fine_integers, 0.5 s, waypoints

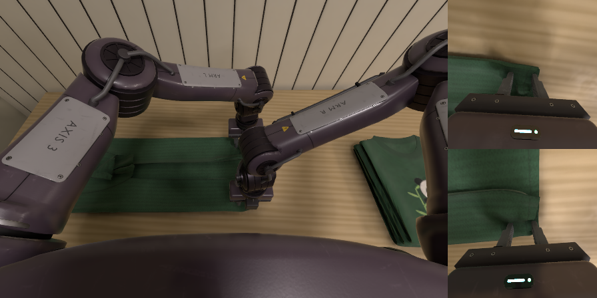R 295 -72 17, 0 0 -100, 1 -100 0, 39. L 509 -72 17, 0 0 -100, 0 -100 0, 39. Base. Head 0 58. Camera 124 -1 602, 53 0 -85, 0 -100 0
29455,-7246,1662,31402,90,37,3852,50873,-7243,1689,31377,39,31,3868,0,0,0,-26,10119

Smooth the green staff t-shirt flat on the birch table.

29409,-8064,1491,31439,89,42,4635,50913,-8072,1643,31438,46,-67,4556,19,65,2,-50,10109
